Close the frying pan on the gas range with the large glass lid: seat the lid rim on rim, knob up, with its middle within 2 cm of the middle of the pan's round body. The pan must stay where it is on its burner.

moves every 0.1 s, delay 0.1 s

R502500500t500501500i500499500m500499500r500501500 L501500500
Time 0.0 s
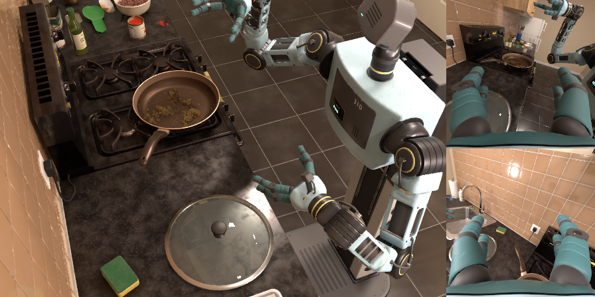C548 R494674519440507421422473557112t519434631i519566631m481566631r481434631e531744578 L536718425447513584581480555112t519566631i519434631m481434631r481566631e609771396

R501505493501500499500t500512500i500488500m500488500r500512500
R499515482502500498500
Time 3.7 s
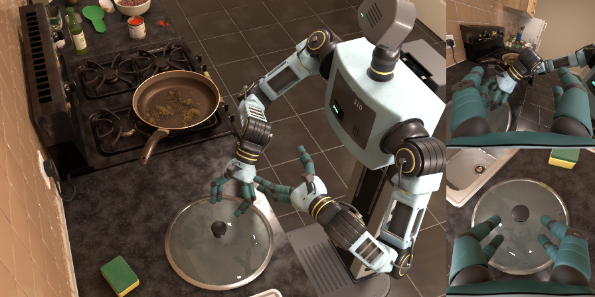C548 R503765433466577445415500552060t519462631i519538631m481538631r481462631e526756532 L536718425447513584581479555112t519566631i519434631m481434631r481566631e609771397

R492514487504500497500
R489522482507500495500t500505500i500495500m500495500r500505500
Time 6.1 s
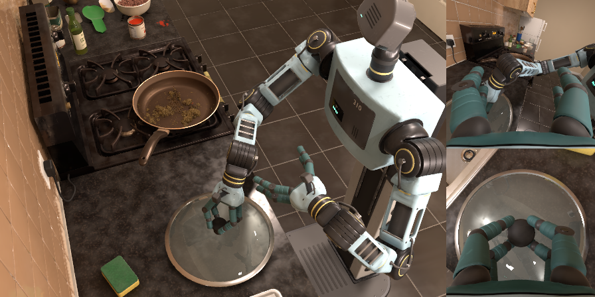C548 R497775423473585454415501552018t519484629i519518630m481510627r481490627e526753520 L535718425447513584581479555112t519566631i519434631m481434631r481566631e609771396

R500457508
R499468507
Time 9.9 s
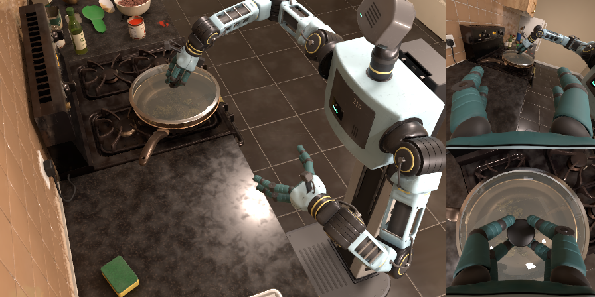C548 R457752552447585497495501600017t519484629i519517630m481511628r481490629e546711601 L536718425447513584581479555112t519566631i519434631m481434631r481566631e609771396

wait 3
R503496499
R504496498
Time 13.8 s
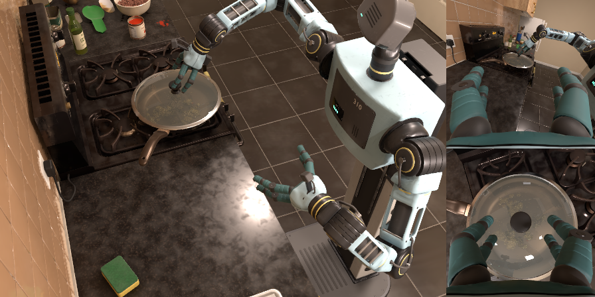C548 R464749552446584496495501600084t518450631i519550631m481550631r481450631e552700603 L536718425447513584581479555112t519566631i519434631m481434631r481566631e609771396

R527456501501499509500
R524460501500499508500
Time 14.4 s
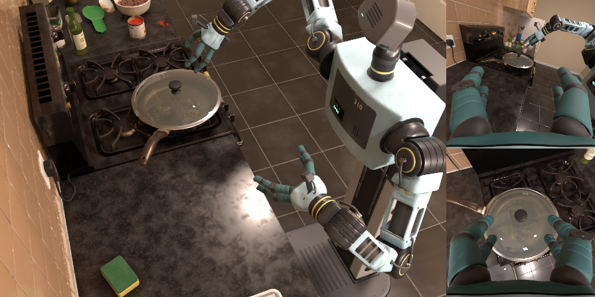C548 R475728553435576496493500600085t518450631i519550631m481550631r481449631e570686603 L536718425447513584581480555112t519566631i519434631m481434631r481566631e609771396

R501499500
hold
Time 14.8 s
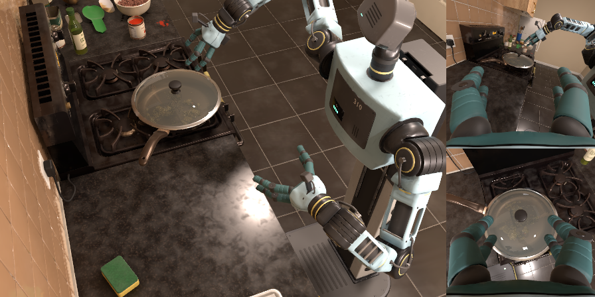C548 R475728553436576496493500600085t518450631i519550631m481550631r481449631e570686603 L536718425447513584581479555112t519566631i519434631m481434631r481566631e609771396

hold
hold
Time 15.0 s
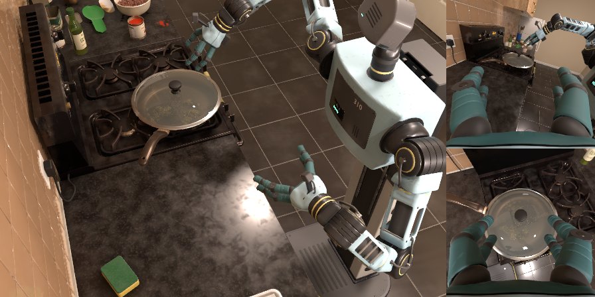C548 R475728553436576496493500600085t518450631i519550631m481550631r481449631e570686603 L536718425447513584581480555112t519566631i519434631m481434631r481566631e609771396

hold
hold
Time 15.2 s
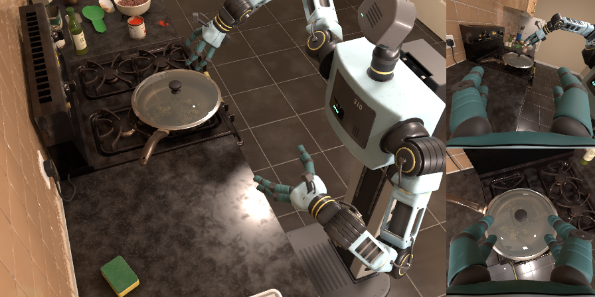C548 R475728553436576496493500600085t518450631i519550631m481550631r481449631e570686603 L536718425447513584581479555112t519566631i519434631m481434631r481566631e609771396

hold
hold
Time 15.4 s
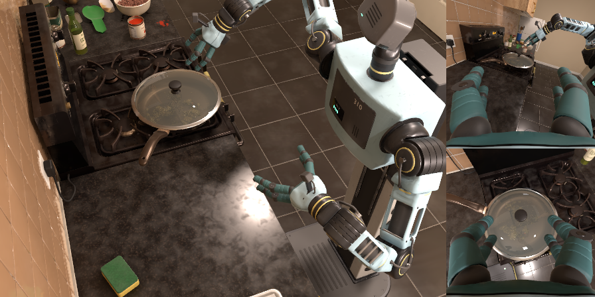C548 R475728553436576496493500600085t518450631i519550631m481550631r481449631e570686603 L536718425447513584581479555112t519566631i519434631m481434631r481566631e609771396

hold
hold
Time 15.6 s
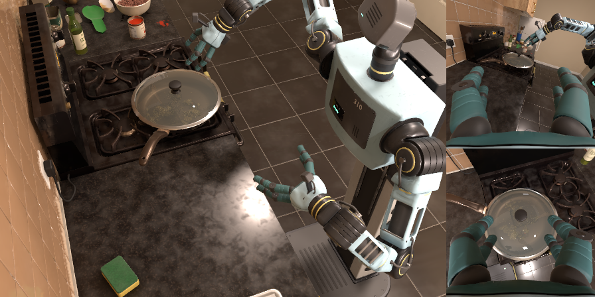C548 R475728553436576496493500600085t518450631i519550631m481550631r481449631e570686603 L536718425447513584581479555112t519566631i519434631m481434631r481566631e609771396

done
